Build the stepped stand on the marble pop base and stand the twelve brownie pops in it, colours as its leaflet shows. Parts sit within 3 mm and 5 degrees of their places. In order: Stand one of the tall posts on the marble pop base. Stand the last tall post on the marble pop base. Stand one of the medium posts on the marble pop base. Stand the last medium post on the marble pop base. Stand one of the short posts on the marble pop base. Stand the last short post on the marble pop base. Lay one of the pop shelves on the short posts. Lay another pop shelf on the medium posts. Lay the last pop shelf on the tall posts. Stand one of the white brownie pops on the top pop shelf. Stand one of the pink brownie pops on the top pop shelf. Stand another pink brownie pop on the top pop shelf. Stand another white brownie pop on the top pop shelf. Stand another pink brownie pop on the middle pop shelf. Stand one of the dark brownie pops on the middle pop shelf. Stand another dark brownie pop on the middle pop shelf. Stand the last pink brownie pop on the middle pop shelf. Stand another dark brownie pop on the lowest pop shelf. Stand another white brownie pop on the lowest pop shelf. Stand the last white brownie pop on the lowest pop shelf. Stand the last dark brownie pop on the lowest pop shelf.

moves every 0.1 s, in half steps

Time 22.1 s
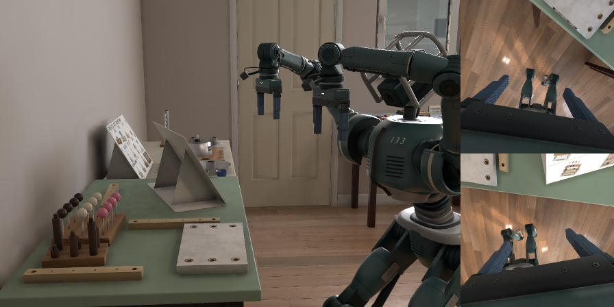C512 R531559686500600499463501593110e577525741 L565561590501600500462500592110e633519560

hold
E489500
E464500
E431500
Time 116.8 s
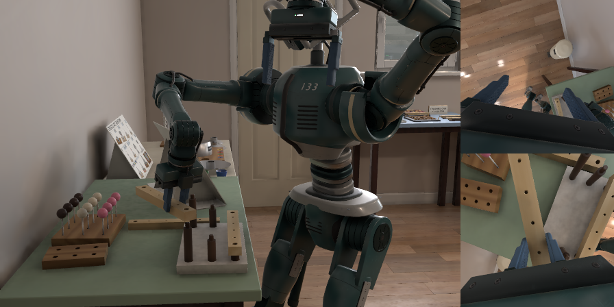C512 R463600566481594529584500555034e454528620 L529517480490598482411500547110e602492505

R555490522500540500500
R555494522500540498500
R557500522502538498500
R555508524502538500500
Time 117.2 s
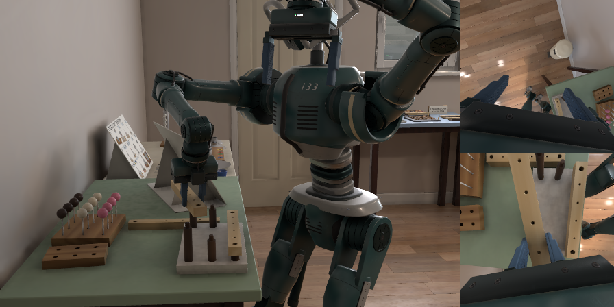C512 R473599570489594532595500532034e453528621 L529517480490598482411500547110e602492505

R555526522502536500500
R550542519500534500500
R535554513500524500500
R515552506e504526488
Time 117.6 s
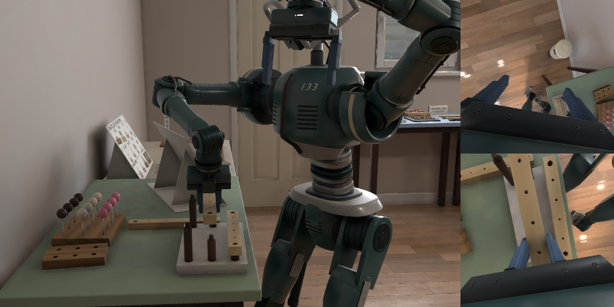C512 R484606575497594534600500507034e453532620 L529517480490598482411500547110e602492505

R506534503e503514492
R502512500500502500500e503504494
hold
hold
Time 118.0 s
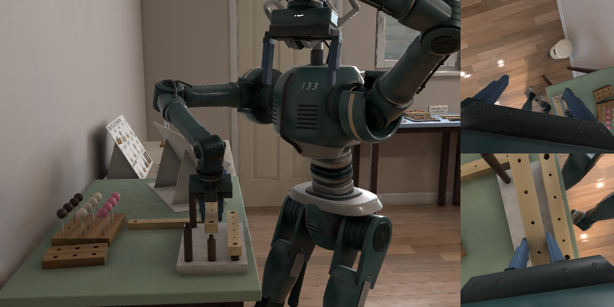C512 R485611575498594534600500504034e454534619 L529517480490598482411500547110e603491505

R498504498
R498508498502500500500
R500512498
R500514500
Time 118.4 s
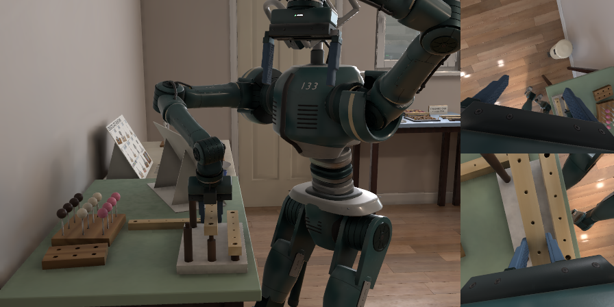C512 R485613575498594534600500504034e454535619 L529517480490598482411500547110e603491505

R500518500
R498518498
R498516498
R498514500
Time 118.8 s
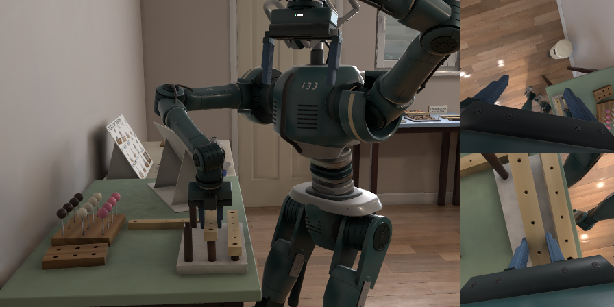C512 R485617574498594534600500504034e454537618 L529517480490598482411500547110e603491505

R500510500
hold
hold
R498502500
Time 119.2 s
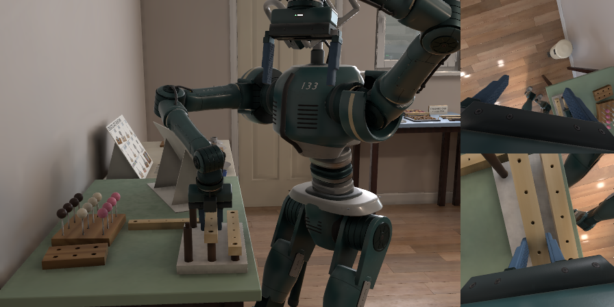C512 R485618574498594534600500504034e454538618 L529517480490598482412500547110e603491505

R498502500500500500513
hold
hold
hold
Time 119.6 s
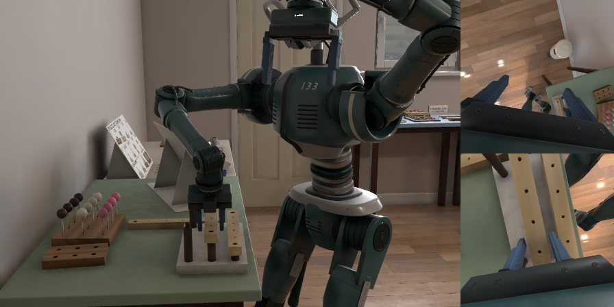C512 R485618574498594534600500504047e454538618 L529517480490598482411500547110e603491505

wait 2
R500498500
R500492500
R500480500
R498454502500498500500
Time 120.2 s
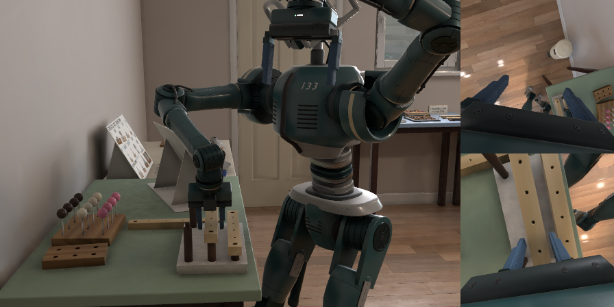C512 R485616574498594534600500504047e454537618 L529517480490598482411500547110e603491505

R495428505498496500500
R488410514494488499500
R478408527490478499500
R470426538488470498500
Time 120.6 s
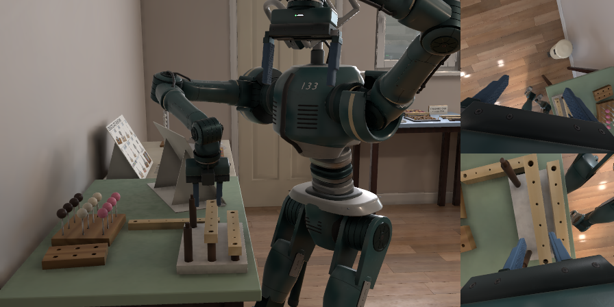C512 R482599577496595530599500513047e451527626 L529517480490598482412500547110e603491505

R465454546486466498500
R463480547484464496500
R463496545484464496500
R465508546487466494500e484504585
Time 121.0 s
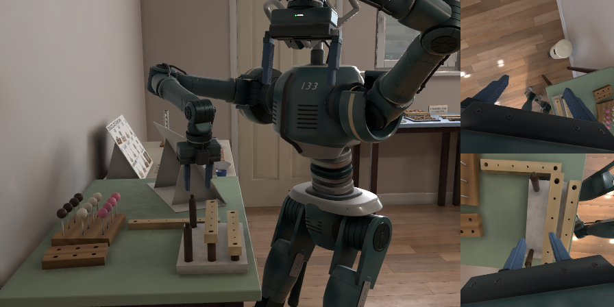C512 R476593586493598519594500534047e446524643 L529517480490598482412500547110e603491505

R465514546487466494500e490506583
R465520546487464494500
R467526548487464492500
R467528548489464490500
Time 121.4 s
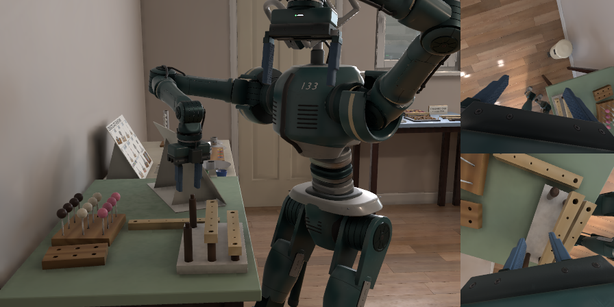C512 R468597596495600506580500560047e444526662 L529517480490598482412500547110e603491505

R467528548489464490500
R467528548489464490500
R469528550492466489500
R469528550492464489500
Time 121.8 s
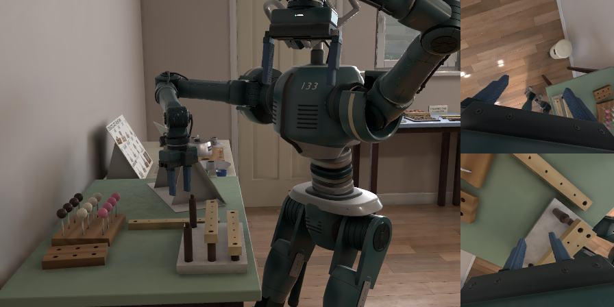C512 R461603606502600498563500578047e447532680 L529517480490598482412500547110e603491505

R469528550492464487500
R469526550492464487500
R471528550494464487500
R471530550494464485500
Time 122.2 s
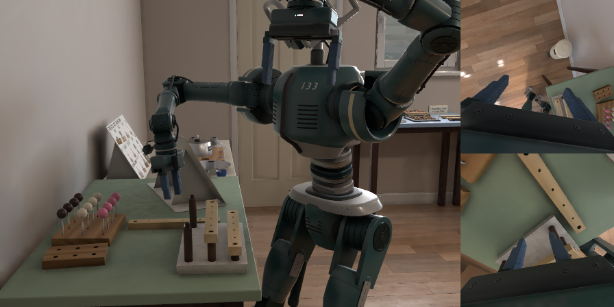C512 R455608616513599494540500591047e452536693 L529517480490598482412500547110e603491505

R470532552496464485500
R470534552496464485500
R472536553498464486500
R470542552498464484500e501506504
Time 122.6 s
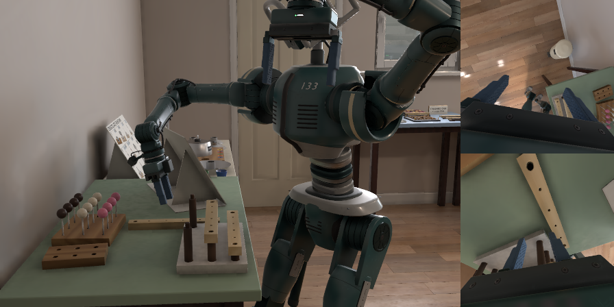C512 R449616627526597496516500599047e455539698 L529517480490598482412500547110e603491505

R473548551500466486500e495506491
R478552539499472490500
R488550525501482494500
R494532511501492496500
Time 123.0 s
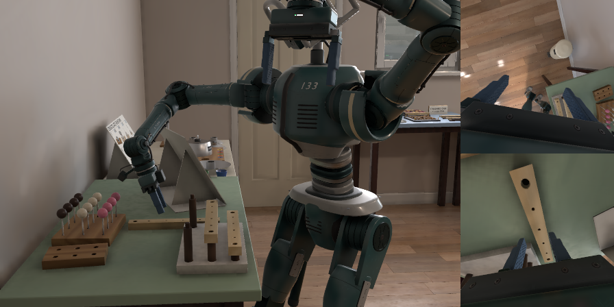C512 R444626635534594501496500600047e454541696 L529517480490598482412500547110e603491505

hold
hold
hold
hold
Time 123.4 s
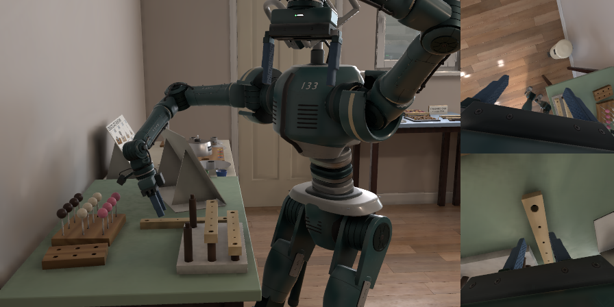C512 R444627635535594502495500600047e454541695 L529517480490598482411500547110e603491505

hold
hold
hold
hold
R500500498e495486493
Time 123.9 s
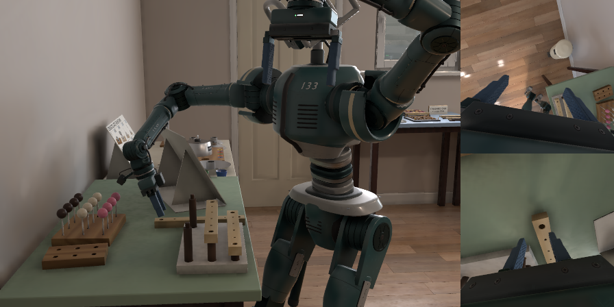C512 R444627635535594502495500600047e454541695 L529517480490598482411500547110e603491505

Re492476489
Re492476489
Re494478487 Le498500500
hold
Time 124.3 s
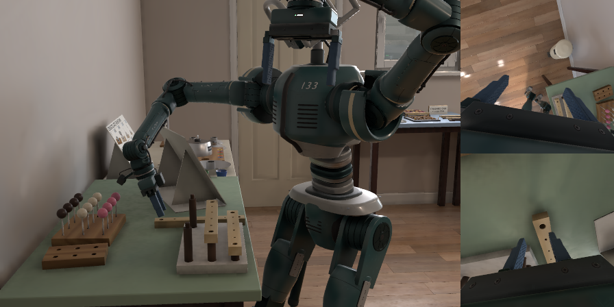C512 R444627635534594502495500600047e452536693 L529517480490598482412500547110e603491505

hold
hold
R513502510499498510500
R523504520499496522500e524506546
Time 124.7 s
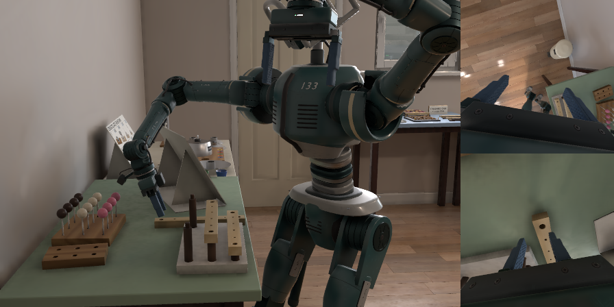C512 R445628636532595502495500600047e453536694 L528517480490598482411500547110e603491505

R527504524498496526500e531510555
R523506520499496524500e530514543
R514524512e515518522 Le498504500
R503540505499498504500e500520498
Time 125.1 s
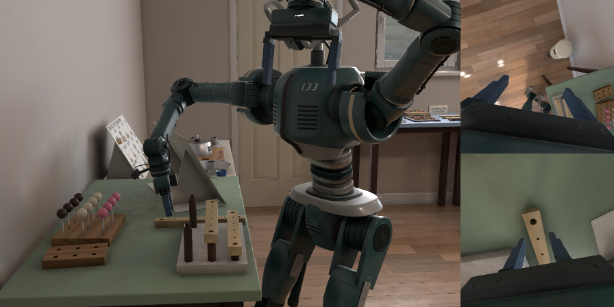C512 R450630640517599501492500600047e458539702 L529517480490598482411500547110e602492505

R500548500e490516484
R500546500e490514484
R500528500
hold
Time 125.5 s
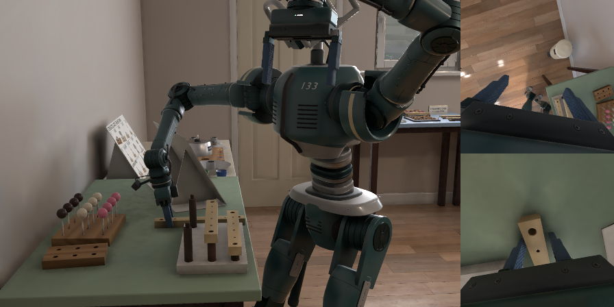C512 R450638640517598501492500600047e456542699 L529517480490598482412500547110e603492504

hold
R500498500500500500480
R500500500
hold
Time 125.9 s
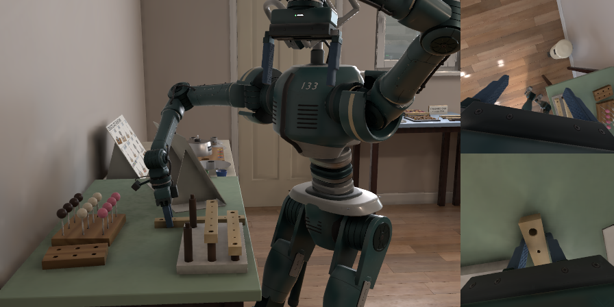C512 R450639640517598501492501600034e456542699 L529517480490598482411500547110e603492504

hold
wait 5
R500498502
R500496502
R500490500
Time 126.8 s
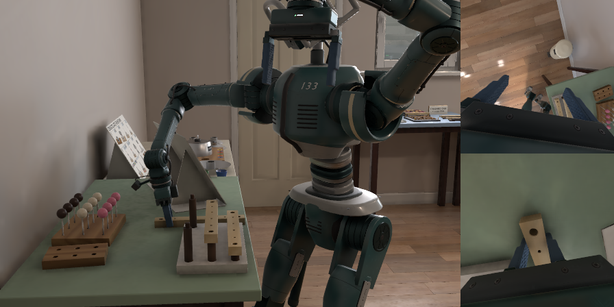C512 R449638640517598501492500600034e456542700 L529517480490598482411500547110e603492504

R500478498500500500500
R501452496
R503426492500496498500
R507406483500490498500
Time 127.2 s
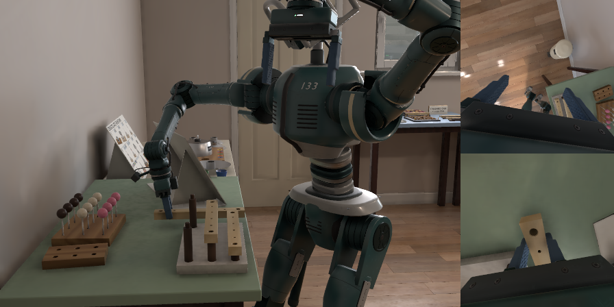C512 R449631639517599501491500600034e458540703 L528517480490598482411500547110e603492504

R510398471500484498500
R514404456500476500500
R518414444500468500500e475474460
R519430436500462498500
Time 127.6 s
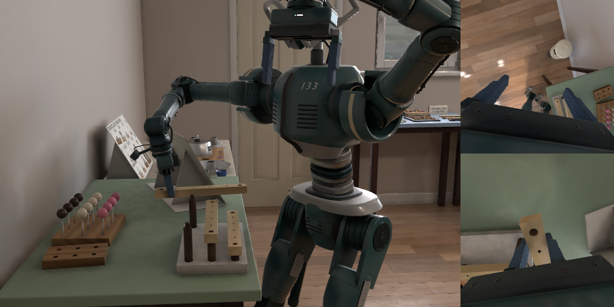C512 R452609631516599504474500597034e457535701 L529517480490598482411500547110e603492504

R520448434500462498500
R522464434500462498500
R522472432500460500500
R520478432500460500500
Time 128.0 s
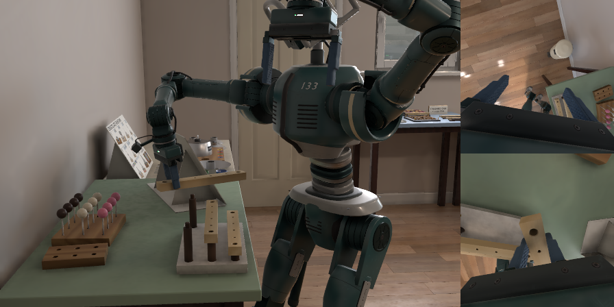C512 R457601618514599509447500585034e450531687 L529517480490598482411500547110e603492504

R520484434500462498500
R521488436498462498500e481486422
R522488434498462498500e485484423
R519488436500462500500
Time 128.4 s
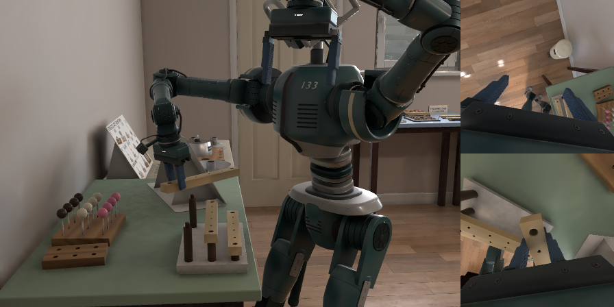C512 R460598606512599512428500569034e445528671 L528517480490598482412500547110e603491504

R519488436500462500500
R521490436500462500500
R519490436500462500500
R520492434500462500500
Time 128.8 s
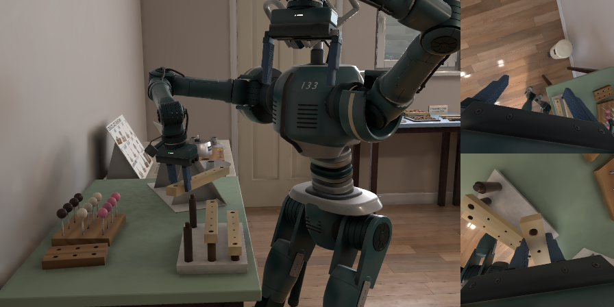C512 R465596591507599515410500544034e444527655 L529517480490598482411500547110e603491504

R520494434500462500500
R520496434500462500500
R519500436500462500500
R519510436500462500500e518502428
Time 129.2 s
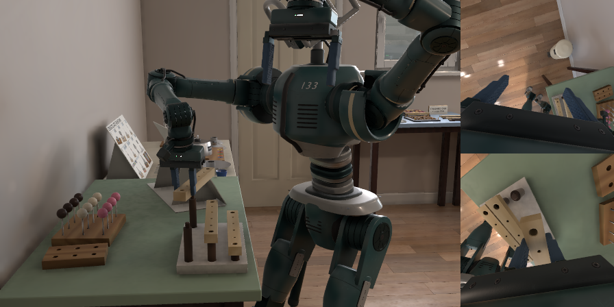C512 R468595579503599517402500520034e446527639 L529517480490598482411500547110e603491504

R519520440500464500500
R515532454500474500500
R508540473500484500500
R504530488
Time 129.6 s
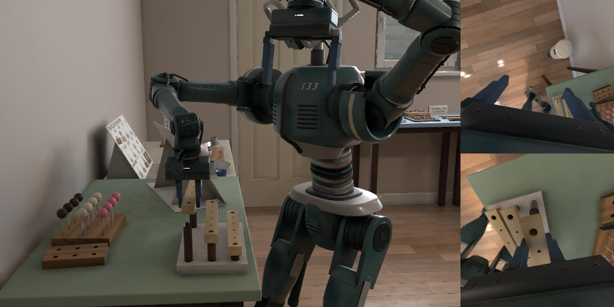C512 R472601567499599517400500497034e450530628 L529517480490598482411500547110e603492504

hold
hold
hold
R495504495504498499500
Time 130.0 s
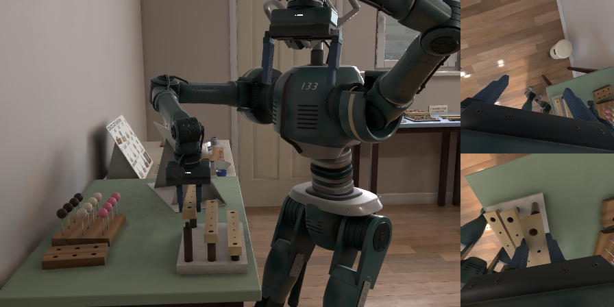C512 R472603567499599516400500496034e450531628 L529517480490598482412500547110e603492504

R491510491
R493516493
R496516497502500500500
R498516500
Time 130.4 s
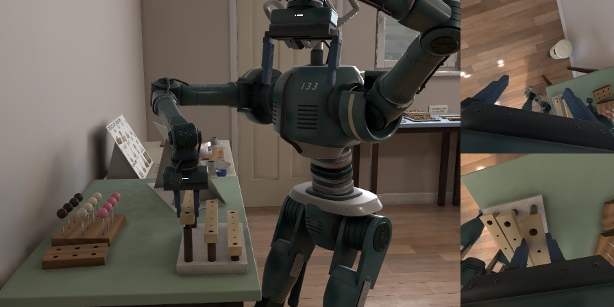C512 R471606565500598518400500495034e450533626 L529517480490598482411500547110e603492504

R498518498
R498518498
R500514500
R500508500
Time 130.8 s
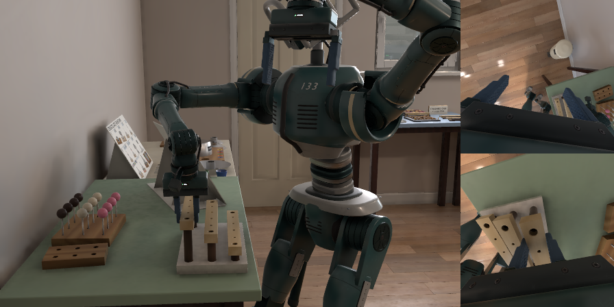C512 R471609565500598518400501495034e451535625 L529517480490598482411500547110e603492504

hold
hold
R500500502502500500500
R500502502500500500512
hold
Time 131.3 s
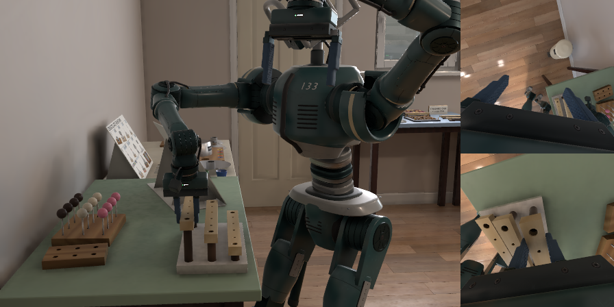C512 R471610565499598518400500495038e451535625 L529517480490598482411500547110e603492504

hold
hold
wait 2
R500498500
R500492500
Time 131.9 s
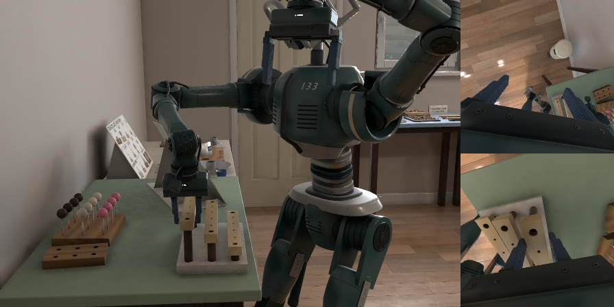C512 R470610565500598518400500495046e451535625 L529517480490598482411500547110e603492504

R498480500
R487458506500508500500
R470438514498516500500
R448444525494526501500
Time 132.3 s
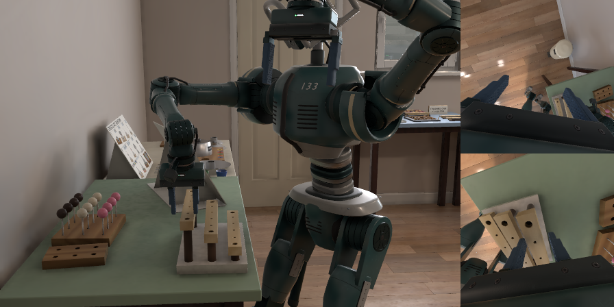C512 R468602566500598518400500500046e449531628 L529517480490598482411500547110e603492504

R432460535492534501494
R424480538492538501500e482484566
R422490535492538503500
R422498537492538503500
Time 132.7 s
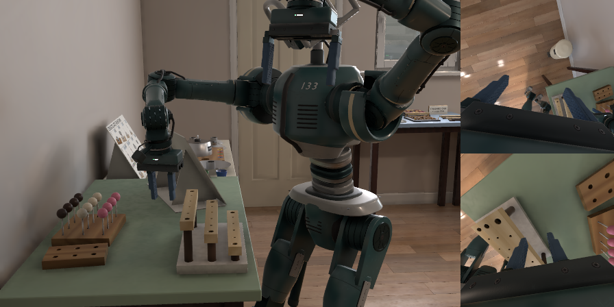C512 R453596573503599511404500526040e446528642 L529517480490598482412500547110e603492504

R422502537493538503500
R422506539493538503500
R422510537493538505500
R422510537493538507500
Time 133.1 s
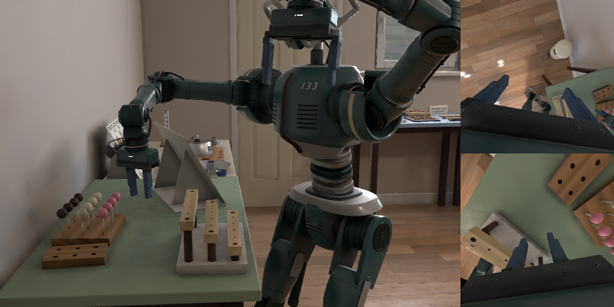C512 R436597581503600504414500552040e444530653 L529517480490598482412500547110e603492504

R422510539493538507500
R422510537493538505500
R422510537493538505500
R420510539495538507500
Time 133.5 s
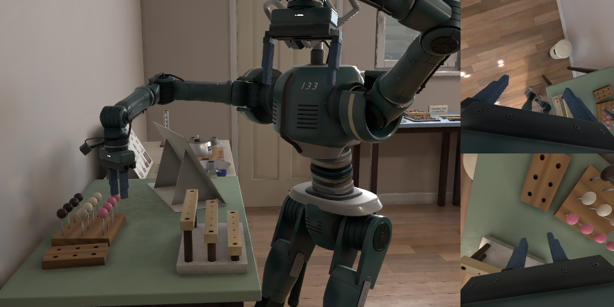C512 R420599589499600499432501573040e444532660 L529517480490598482412500547110e603492504

R422510539495538509500e501500520
R424510540497538510500
R422510539497538510500
R422514539497538508500
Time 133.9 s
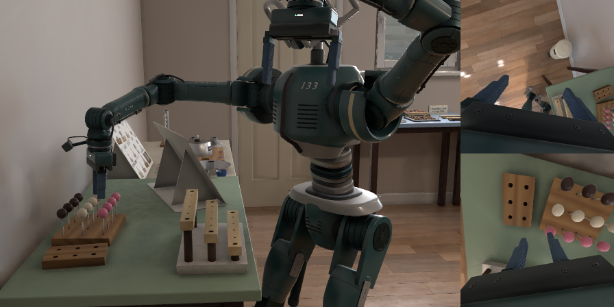C512 R403601597493600497455500589040e444533663 L529517480490598482412500547110e603492504

R422516539497536508500
R435520533497532508500
R452520525499524508500
R474514514
